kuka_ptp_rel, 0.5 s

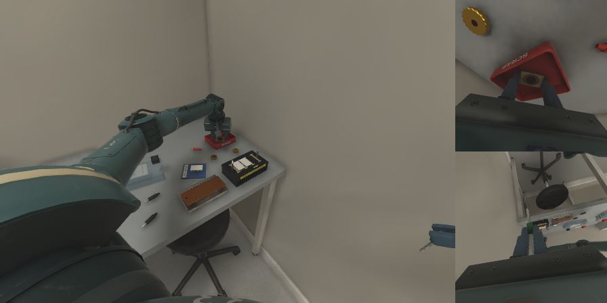R joints 112 70 -106 124 118 -49 -25, 409 -147 190, 21 67 -71, -95 32 2, 10. L joints 76 46 -75 48 70 -69 31, 639 482 21, 31 15 -94, -46 89 -1, 43. Torso joints 315. Base. Head 36 37. Camera 100 51 457, 65 47 -60, 58 -81 0

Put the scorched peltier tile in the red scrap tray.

R: GRIP(0.4)
L: GRIP(57.7)
